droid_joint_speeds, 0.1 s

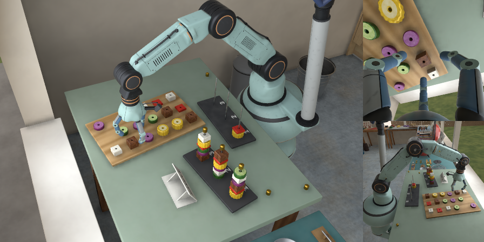R joints -5 30 75 -1 66 -32, 556 54 81, -2 0 -100, 79 61 -2, 77, tips 0 -47 146, 40 23 146, -41 23 146. Torso joints 191. Base. Camera 834 995 1054, -32 -65 -69, -90 43 2

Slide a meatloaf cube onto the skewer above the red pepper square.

[0.01, 0.08, -0.14, 0.00, 0.06, -0.01, 0.45, 0.000, 0.000, 0.000, 0.000, 0.000, 0.000, 0.000, 0.000, 0.000, 0.000, 0.000, 0.000, 0.00]
